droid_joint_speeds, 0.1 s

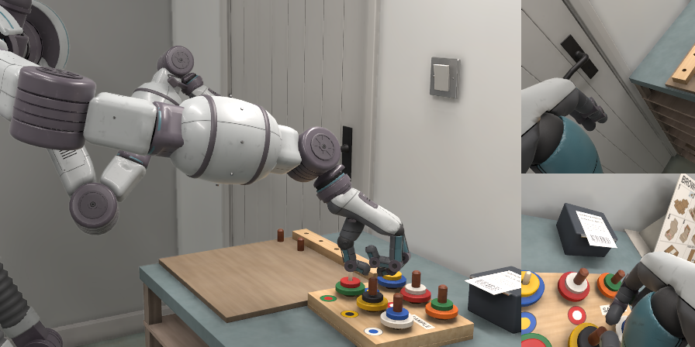R joints 100 57 -92 80 -124 51 -127, 862 -478 98, 0 -1 -100, 96 -29 0, 2, tips 24 41 133, 27 73 136, 9 55 93. L joints 44 -23 17 139 -19 -115 -32, 561 217 206, 0 0 -100, -100 0 0, 119, tips 21 13 152, 30 -130 154, 6 -130 154. Torso joints 494. Base. Camera 634 -1710 571, 2 97 -22, 100 -2 0

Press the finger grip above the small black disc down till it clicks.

[-0.01, 0.00, 0.00, 0.00, -0.01, -0.01, 0.01, 1.00, -0.005, 0.019, 0.000, 0.002, -0.017, 0.000, 0.000, 0.000, 0.000, 0.00, 0.00, 0.00, 0.00, 0.00, 0.00, 0.00, 0.00, 0.000, 0.000, 0.000, 0.000, 0.000, 0.000, 0.000, 0.000, 0.000, 0.000, 0.000, 0.000, 0.00]
